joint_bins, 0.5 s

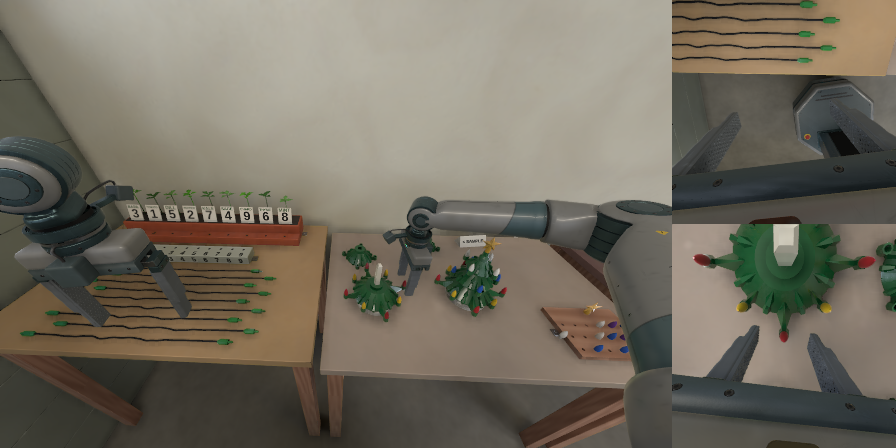R joints 91 49 -103 105 87 -78 -30, 591 -289 807, 0 0 -100, 100 -8 0, 70. L joints 137 59 -123 134 112 -82 66, 416 301 1014, 0 0 -100, 0 -100 0, 128. Torso joints 630. Base. Camera 142 -11 1372, 81 -10 -58, -12 -99 0

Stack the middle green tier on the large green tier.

137 125 134 124 138 117 136 139 128 128 128 128 128 128 128 255 128 128 128 128
